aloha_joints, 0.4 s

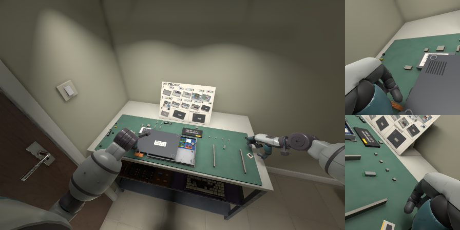R joints 65 65 -77 90 92 -34 -19, 674 -379 43, -3 8 -100, 81 58 2, 24, tips 24 27 133, 25 88 135, 8 54 93. L joints 9 33 -10 124 0 -95 68, 532 356 59, 7 -4 -100, -67 -74 -1, 10, tips 24 -37 133, 26 -79 135, 9 -54 93. Torso joints 554. Base. Head 13 41. Camera 130 19 722, 74 17 -65, 22 -98 0
[0.151, 0.574, -0.167, 2.167, -0.008, -1.664, 1.185, 0.08, 0.024, -0.037, 0.133, 0.026, -0.079, 0.135, 0.009, -0.054, 0.093, 1.135, 1.133, -1.352, 1.569, 1.611, -0.601, -0.337, 0.20, 0.024, 0.027, 0.133, 0.025, 0.088, 0.135, 0.008, 0.054, 0.093, 0.554, 0.000, 0.000, 0.000, 0.224, 0.714]

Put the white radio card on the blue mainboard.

[0.151, 0.573, -0.167, 2.166, -0.007, -1.663, 1.185, 0.09, 0.024, -0.036, 0.134, 0.026, -0.080, 0.135, 0.008, -0.054, 0.092, 1.117, 1.108, -1.320, 1.517, 1.735, -0.662, -0.573, 0.18, 0.024, 0.029, 0.133, 0.025, 0.086, 0.135, 0.008, 0.055, 0.093, 0.554, 0.000, 0.000, 0.000, 0.223, 0.714]
